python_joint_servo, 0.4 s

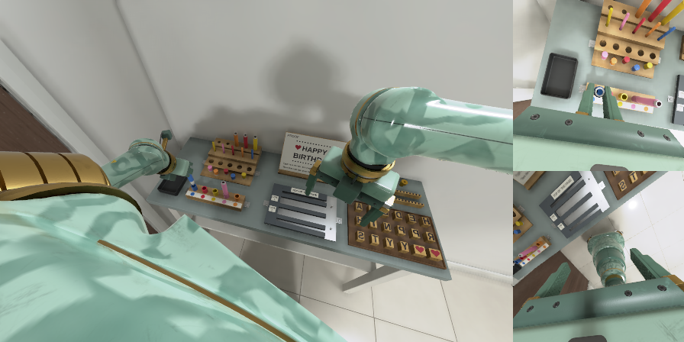R joints 100 9 -97 106 126 -99 126, 348 25 1130, 0 0 -100, 0 -100 0, 110. L joints -40 43 26 123 54 -73 -130, 292 494 951, 47 18 -87, 35 -94 0, 17. Torso joints 458. Base. Camera 93 45 1489, 50 36 -79, 59 -81 0
right.servo_j([1.744, 0.157, -1.699, 1.843, 2.191, -1.722, 2.199])
right.gripper.move(0.110)
left.servo_j([-0.697, 0.742, 0.460, 2.146, 0.943, -1.269, -2.270])
left.gripper.move(0.017)
torso.move(0.458)
base.move(0.000, 0.000, 0.000)

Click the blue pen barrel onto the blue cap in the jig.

right.servo_j([1.743, 0.156, -1.699, 1.840, 2.191, -1.723, 2.197])
left.servo_j([-0.662, 0.712, 0.394, 2.071, 0.874, -1.192, -2.317])
left.gripper.move(0.000)
